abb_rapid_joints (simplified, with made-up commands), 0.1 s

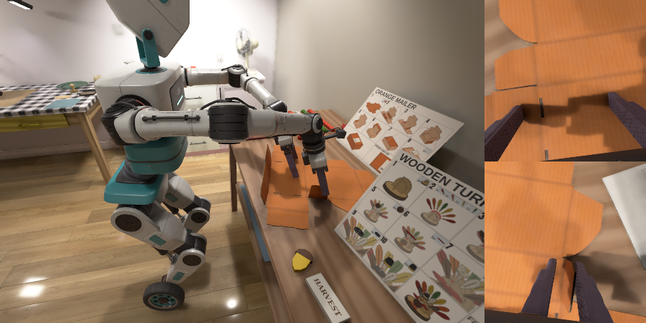R joints 102 25 -119 71 -88 61 -123, 652 -206 49, 34 -6 -94, -18 -98 0, 27. L joints 91 7 -104 73 -104 65 -120, 595 -13 18, 36 -7 -93, -19 -98 0, 128. Torso joints 276. Base. Camera 344 -825 585, 2 83 -56, 100 -3 0
T_ROB_R: MoveAbsJ [102.5,25.5,-118.5,70.7,-88.4,60.5,-123.3], v10, fine, tool0;
T_ROB_R: g_MoveTo 27.2;
T_ROB_L: MoveAbsJ [90.9,7.3,-103.6,72.7,-104.0,65.4,-120.2], v10, fine, tool0;
T_ROB_L: g_MoveTo 127.8;
Set_torso [276.3];
Set_base [0.0,0.0,0.0];

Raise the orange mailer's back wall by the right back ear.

T_ROB_R: MoveAbsJ [102.2,25.3,-118.5,70.4,-88.5,60.4,-123.3], v20, fine, tool0;
T_ROB_R: g_MoveTo 0.3;
T_ROB_L: MoveAbsJ [89.2,6.8,-104.4,71.2,-103.7,64.6,-121.6], v150, fine, tool0;
T_ROB_L: g_MoveTo 128.0;
Set_torso [275.2];
Set_base [0.0,0.1,0.0];
